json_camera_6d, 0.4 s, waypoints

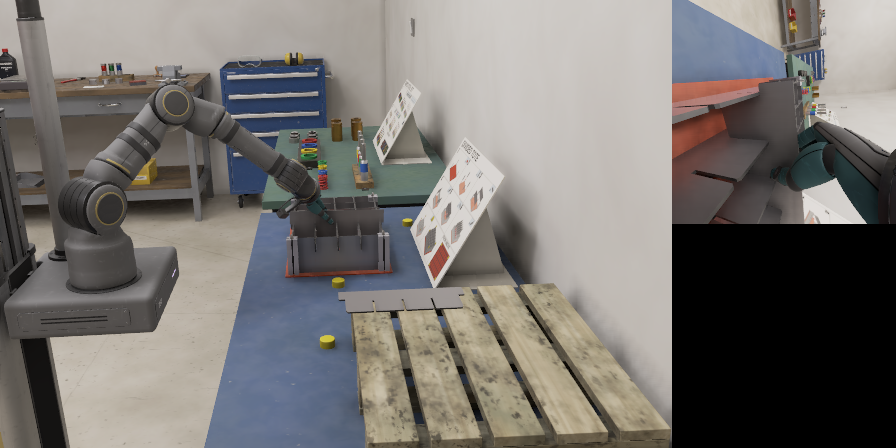R -17 -9 1786, 60 71 37, -14 -36 92, 0, tips 11 33 104, 19 44 105, 7 43 105. Base. Camera 1444, -3 -95 -32
{"arm": {"position": [-0.017, -0.009, 1.786], "rotation": [-0.788, 0.605, 0.116, -0.144, -0.365, 0.920], "gripper": 0.000, "thumb": [0.011, 0.033, 0.104], "index": [0.019, 0.044, 0.105], "middle": [0.007, 0.043, 0.105]}, "base": [0.000, 0.000, 0.000]}

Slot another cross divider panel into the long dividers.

{"arm": {"position": [-0.017, -0.006, 1.787], "rotation": [-0.787, 0.606, 0.115, -0.146, -0.363, 0.920], "gripper": 0.000, "thumb": [0.012, 0.051, 0.097], "index": [0.018, 0.036, 0.102], "middle": [0.004, 0.034, 0.099]}, "base": [0.000, 0.000, 0.000]}
